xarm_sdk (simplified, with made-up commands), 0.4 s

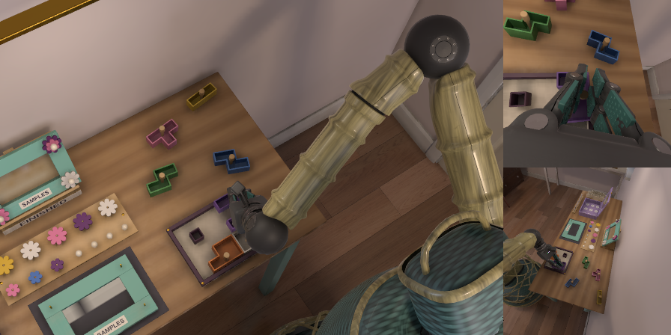R 499 169 94, 64 -5 -77, -8 -100 -1, 12. Camera 19 475 1532, 34 -23 -91, -37 -92 10
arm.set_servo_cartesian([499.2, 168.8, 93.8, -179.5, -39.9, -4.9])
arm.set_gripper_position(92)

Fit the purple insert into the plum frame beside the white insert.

arm.set_servo_cartesian([499.9, 171.5, 89.9, -180.3, -39.6, -4.3])
arm.set_gripper_position(0)
